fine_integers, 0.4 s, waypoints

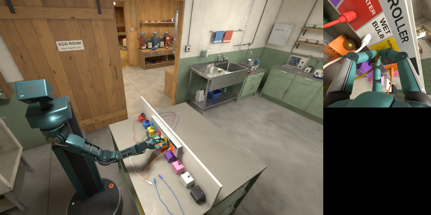R 225 660 1021, 7 97 -25, 88 6 48, 6, tips 0 -10 150, 11 6 150, -10 6 151. Base. Camera 957 204 1943, -71 42 -56, 49 87 3
22505,66041,102087,-11252,-17846,-14420,594,0,-993,15007,1095,632,15023,-973,562,15056,0,0,0

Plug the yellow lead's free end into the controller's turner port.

22397,66118,102074,-11259,-17809,-14469,880,0,203,14211,-651,-365,13680,830,-490,13661,-21,1,-4
